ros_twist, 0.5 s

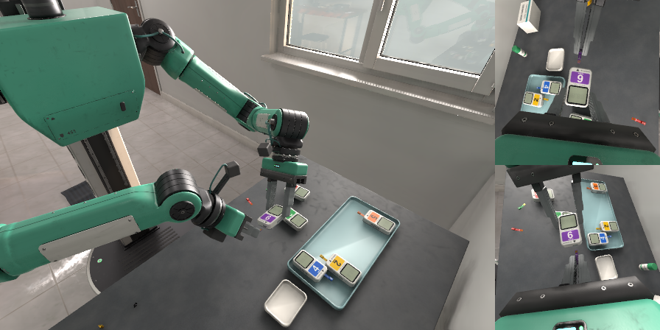R 654 103 118, 28 58 -77, 94 -1 33, 5. L 648 199 110, 30 -49 -82, -94 0 -34, 44. Camera 902 -141 589, -57 53 -63, 70 72 -2

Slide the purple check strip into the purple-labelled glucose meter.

right_twist: {linear: {x: 0.000, y: 0.021, z: -0.001}, angular: {x: 0.00, y: 0.00, z: 0.00}}
right_gripper: {position: 0.000}
left_twist: {linear: {x: 0.000, y: 0.000, z: 0.000}, angular: {x: 0.00, y: 0.00, z: 0.00}}
left_gripper: {position: 0.030}
